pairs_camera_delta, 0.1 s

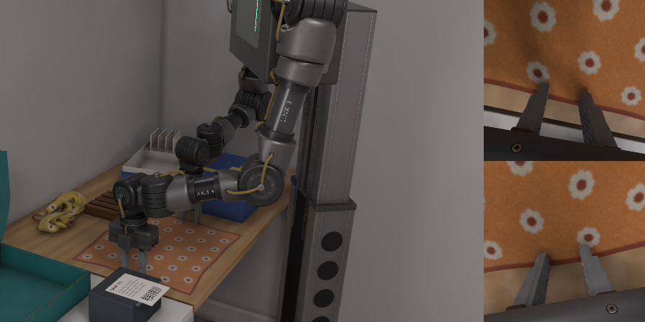R -151 165 1714, -7 93 36, -93 -19 31, 36. L -263 262 1442, -6 93 36, 93 19 -32, 36. Base. Camera 1560, 7 -93 -36

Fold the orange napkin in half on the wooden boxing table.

R: position x=+0 y=+4 z=+2 rotation rx=-0.1 ry=-0.1 rz=+0.1 | L: position x=+0 y=+5 z=+2 rotation rx=+0.1 ry=+0.0 rz=+0.2 | base forward=+0 left=+0 turn_left=+0.0
